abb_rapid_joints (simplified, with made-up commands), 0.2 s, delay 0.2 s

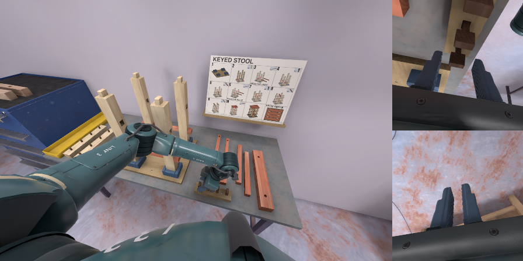R joints 75 122 -59 136 109 -97 -58, 199 -429 352, 0 -1 -100, 97 -24 0, 14. L joints 70 8 -105 83 -113 97 -9, 400 73 65, -1 44 -90, -100 0 1, 44. Torso joints 394. Base. Head 15 41. Camera 111 22 631, 73 20 -65, 26 -97 0
T_ROB_R: MoveAbsJ [75.0,121.6,-58.5,136.4,108.6,-96.8,-58.2], v10, fine, tool0;
T_ROB_R: g_MoveTo 13.5;
T_ROB_L: MoveAbsJ [69.6,8.5,-105.0,83.4,-112.7,96.7,-8.6], v10, fine, tool0;
T_ROB_L: g_MoveTo 44.3;
Set_torso [394.4];
Set_base [0.0,0.0,0.0];
Set_head [14.9,40.6];

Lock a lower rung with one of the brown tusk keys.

T_ROB_L: MoveAbsJ [68.9,8.2,-105.5,82.3,-113.4,95.7,-8.9], v30, fine, tool0;
Set_base [0.0,0.1,0.0];
